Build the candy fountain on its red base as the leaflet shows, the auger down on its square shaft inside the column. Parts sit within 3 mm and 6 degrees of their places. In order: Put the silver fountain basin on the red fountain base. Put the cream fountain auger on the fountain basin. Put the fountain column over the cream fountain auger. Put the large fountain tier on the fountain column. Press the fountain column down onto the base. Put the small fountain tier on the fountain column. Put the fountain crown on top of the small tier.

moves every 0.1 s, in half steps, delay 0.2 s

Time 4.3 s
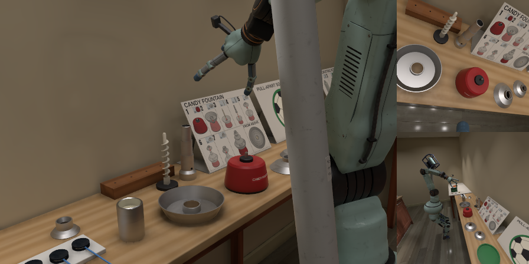C515 R518530511461562569584492554142t500418647i571541647m429541647e565477385

hold
B501499500
B502495500
B504491500
B507486499
B510482499
B512478499
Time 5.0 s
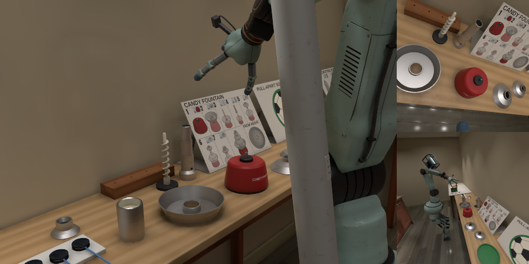C515 R518530512462562569584492554142t500418647i571541647m429541647e566477387

B513475499
B514471499
B516469499
B517467499
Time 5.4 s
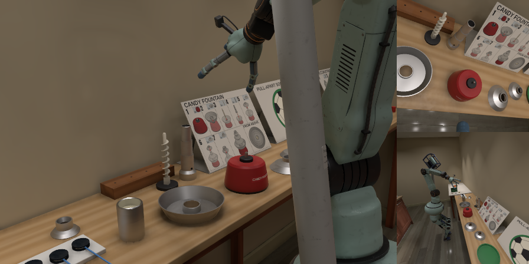C515 R521530523462562569584492554142t500418647i571541647m429541647e568477398

B518464499
B519463499
B519464499
B519464498
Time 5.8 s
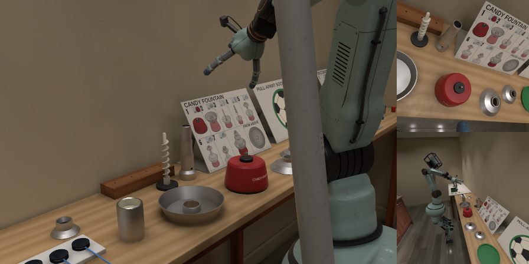C515 R525530539462562569584492554142t500418647i571541647m429541647e572477414

B519464498
B518465499
B517466499
B516469499
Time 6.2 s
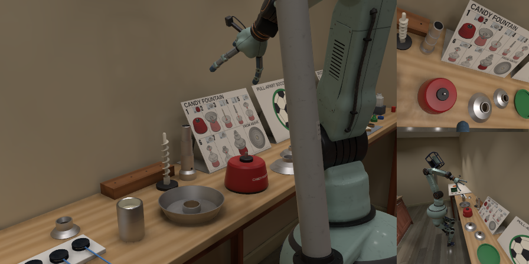C515 R530530557462562569584492553142t500418647i571541647m429541647e576477432

B514472499
B512476499
B511479499
B509483499
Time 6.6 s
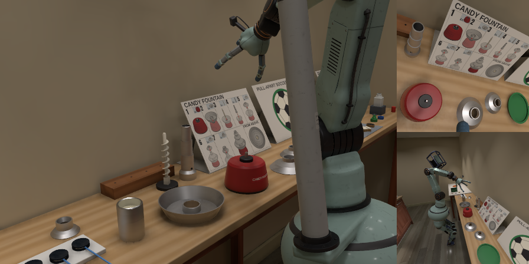C515 R534530573462562569584492553142t500418647i571541647m429541647e580477447

B507487500
B504491500
B502496500
hold
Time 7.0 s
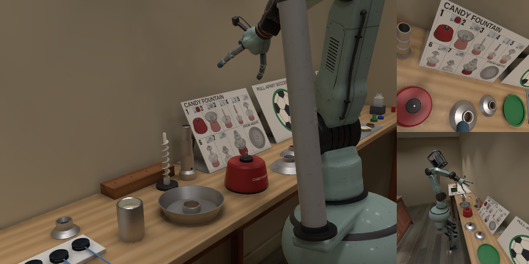C515 R536530582463562569585492553142t500418647i571541647m429541647e582477456

hold
hold
hold
hold
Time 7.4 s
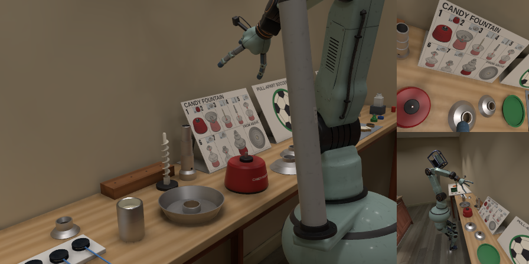C515 R536530582463562569585492553142t500418647i571541647m429541647e582477457

hold
R490508498501492494500t500502500i498499500m502499500
R480518496500482485500t500512500i490494500m510494500
R472524494500476480500i490494500m510494500
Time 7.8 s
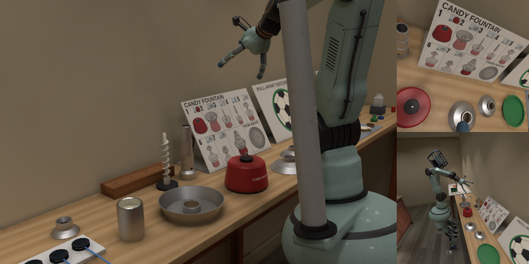C515 R536530583463562569585492553142t500418647i571541647m429541647e582477457

R468528493500472480500t500510499i491495499m509495499
R467530490499470478500t500506499i491495499m509495499
R468530488499470478500t500505500i490495500m510495500
R470530489500470480500t500505500i489494500m511494500
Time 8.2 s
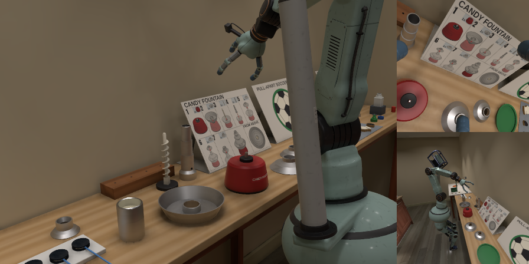C515 R531535581460567563573481566122t500431647i560534647m440534647e583475461

R470530489502468481500t500507500i489494500m511494500
R469528487502468479500t500508500i491495500m509495500
R470528485502470481500t500509500i496497500m504497500
R470530485502468481500t500509500i497498500m503498500
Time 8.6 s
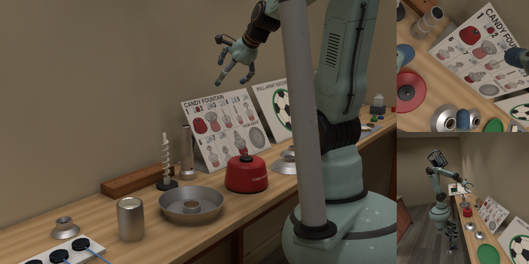C515 R524542578458573554551470581098t500438646i547527647m453527647e584474468

R471528485502468481500t500504500i500499500m500499500
R471528485502468481500t500505500i487492498m513492498
R472530484501468483500i499500500m501500500
R473530482501468483500t500512499i488493498m512493498
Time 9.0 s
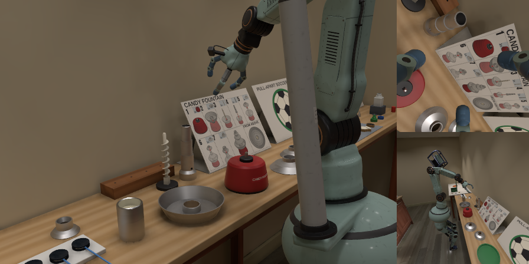C515 R517549575458579545525463589083t500448646i542524647m458524647e584472474

R474528480503468484500t500501500i505503501m495503501
R474528480503468484500
R476528481503466484500
R476528481503466484500
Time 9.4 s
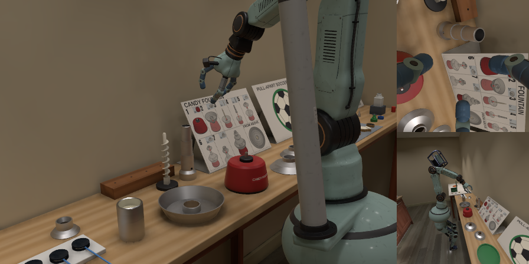C515 R512555570459584536497459591065t500456646i534519646m466519646e582472480

R476528479503468484500
R476528479502468486500i501501500m499501500
R477530477502466486500
R479530478502466486500
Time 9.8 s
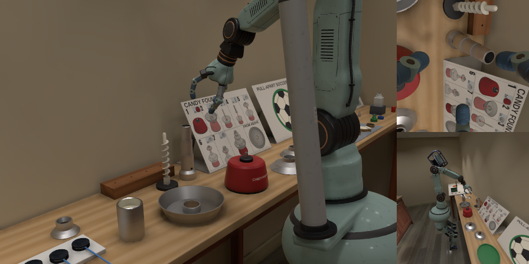C515 R506562566462588528469459586079t500452646i541523647m459523647e580471486

R480530476502466486500
R480528476503466488500
R480528476503466488500
R480528476501466487500
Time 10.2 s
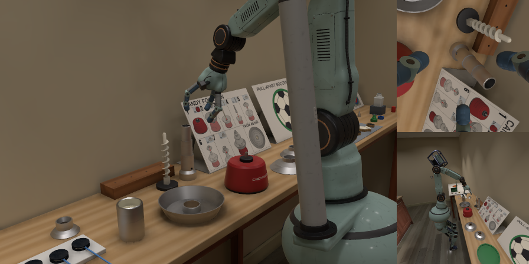C515 R502569560466592520444462574080t500452646i541524647m459524647e576471491

R482528477501466487500
R482528475503466488500
R483530473503466488500
R483530473503464488500
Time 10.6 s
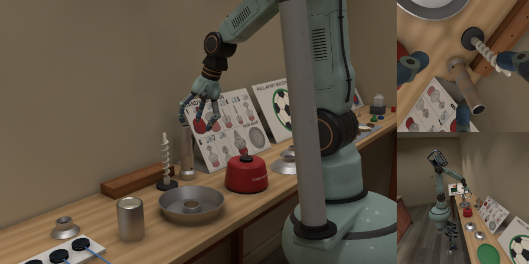C515 R498575555470594514423468555080t500452646i541524647m459524647e572472496

R482530475501464487500
R485528474501464487500
R485530474502466490500
R486530472502466490500
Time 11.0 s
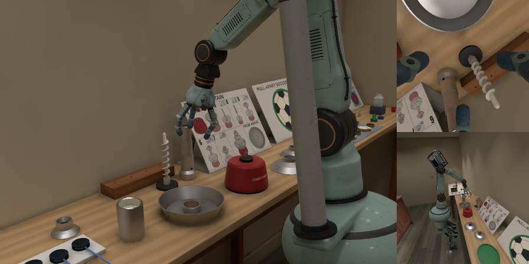C515 R494582549476597509408475531080t500452646i541524647m459524647e567473500

R488530473502464490500
R488532473500464489500
R489532471500464489500
R489534471501466492500
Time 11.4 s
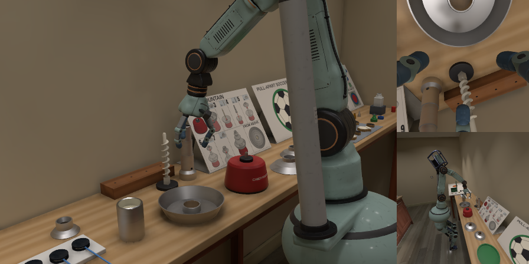C515 R492588543482598505402482505080t500452646i541524647m459524647e562474503

R490534472501466492500
R490534472500464489500
R490536472500464489500
R491538470500464491500
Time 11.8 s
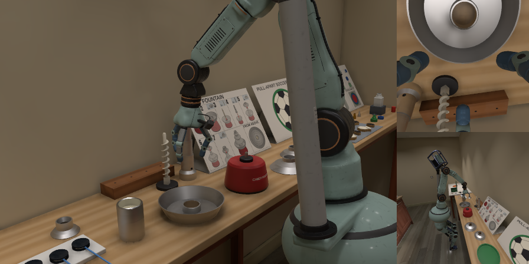C515 R489596536489599502403490478080t500452646i541524647m459524647e555476506

R494542469499464493500
R497548472501466494500
R497552472501470494500
R498544480500478496500
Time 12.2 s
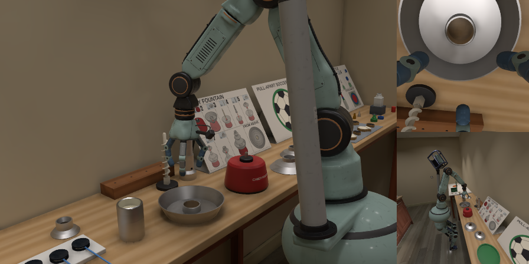C515 R488604529496600500412497452080t500452646i541524647m459524647e547479508

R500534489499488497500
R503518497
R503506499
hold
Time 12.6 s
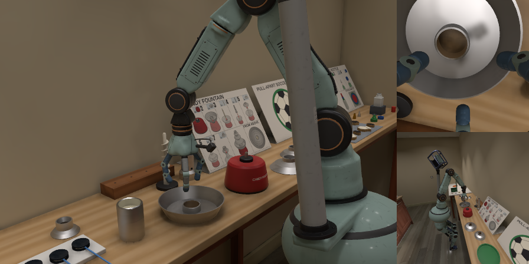C515 R488614525500600500422500438080t500452646i541524647m459524647e539483509

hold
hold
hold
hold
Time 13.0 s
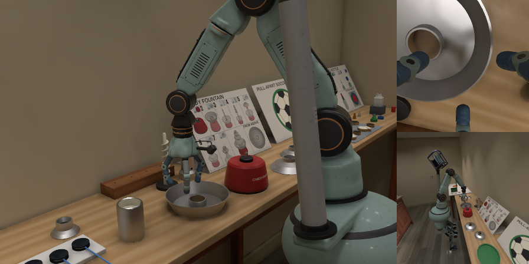C515 R488615525500600500422500437080t500452646i541524647m459524647e539483509

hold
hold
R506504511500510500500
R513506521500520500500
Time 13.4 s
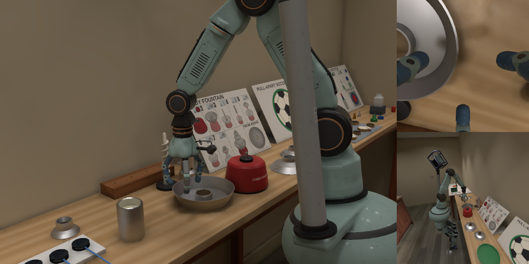C515 R488615525500600500422500437080t500452646i541524647m459524647e539483509

R517508527500526500500
R519510532500532500500
R520512535500534500500
R520512535501532498500
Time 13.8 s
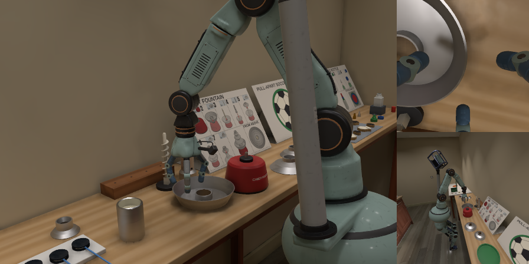C515 R490616529500600500415500448080t500452646i541524647m459524647e539484511

R521512533501532498500
R522512536502534501500
R522512536502534501500
R522512534500534500500
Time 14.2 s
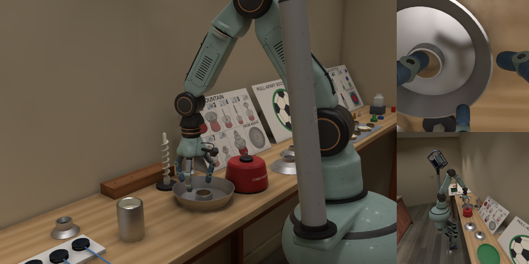C515 R495619536500600500404500471080t500452646i541524647m459524647e539485515

R521512533500532500500
R521510533500532500500
R516508529500526500500
R511506520501518498500
